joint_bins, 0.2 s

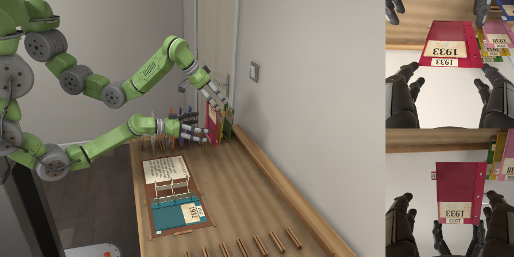R joints -27 -21 45 78 -42 -35 -31, 642 -27 216, 99 6 -13, -6 100 1, 126, tips 18 -79 144, 18 79 144, -18 78 144, -18 -79 144. L joints -24 38 24 71 121 123 66, 706 0 317, 60 4 -80, -5 100 1, 121, tips 18 69 147, 18 -68 146, -18 -62 149, -18 61 149. Torso joints 792. Base. Camera 427 -989 719, 16 87 -46, 98 -19 -1

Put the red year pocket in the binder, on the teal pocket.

119 146 102 132 80 131 172 255 128 128 128 128 128 128 128 128 128 128 128 128 128 128 128 128 128 128 128 215 128 128 128 128 128 128 128 128 128 128 128 128 128 128 128 128
